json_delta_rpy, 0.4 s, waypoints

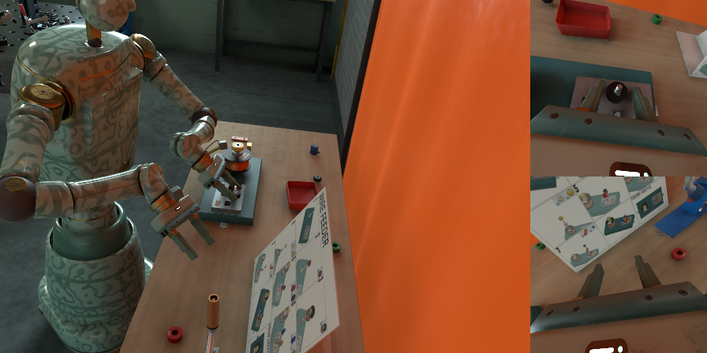R 552 -327 124, 78 -22 -59, -27 -96 0, 56. L 526 11 60, 77 6 -63, 9 -100 1, 49. Base. Camera 863 -1122 886, -18 82 -54, 96 27 9

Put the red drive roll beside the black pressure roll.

{"right": {"position": {"x": 0.2, "y": 0.1, "z": 0.0}}, "left": {"position": {"x": 4.2, "y": 16.3, "z": 51.2}, "rotation": {"roll": 0.0, "pitch": -0.5, "yaw": 0.5}}, "base": {"forward": 0.0, "left": 0.1, "turn_left": 0.0}}
